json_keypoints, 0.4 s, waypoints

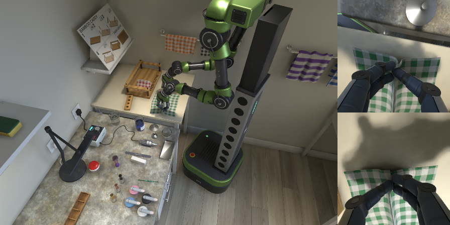R 460 92 42, -3 -1 -100, -88 -47 3, 0, tips 0 -10 145, 12 5 147, -12 5 147. L 367 272 44, -2 -1 -100, 89 46 -2, 0, tips 0 8 145, 12 -5 147, -12 -5 147. Base. Camera -340 1166 1219, 41 -55 -73, -80 -60 0
{"right": {"points": [463.5, 92.6, 162.1, 469.1, 96.3, 41.8, 451.4, 86.9, 42.4], "thumb": [0.0, -9.8, 145.4], "index": [11.5, 4.6, 146.5], "middle": [-11.5, 5.1, 147.3]}, "left": {"points": [369.3, 272.9, 163.5, 375.8, 276.7, 43.3, 358.1, 267.5, 43.7], "thumb": [0.0, 7.9, 145.4], "index": [11.5, -5.3, 147.3], "middle": [-11.5, -5.5, 146.6]}, "base": [0.0, 0.0, 0.000]}

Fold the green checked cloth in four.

{"right": {"points": [473.4, 98.3, 211.7, 483.9, 103.3, 91.9, 465.9, 94.5, 91.6], "thumb": [0.0, 2.2, 140.0], "index": [11.5, -3.7, 142.6], "middle": [-11.5, -5.8, 142.6]}, "left": {"points": [384.1, 282.1, 212.5, 395.1, 287.2, 92.7, 377.1, 278.5, 92.3], "thumb": [0.0, -3.9, 140.1], "index": [11.5, 5.5, 142.6], "middle": [-11.5, 2.4, 143.0]}, "base": [-0.1, 0.0, 0.000]}
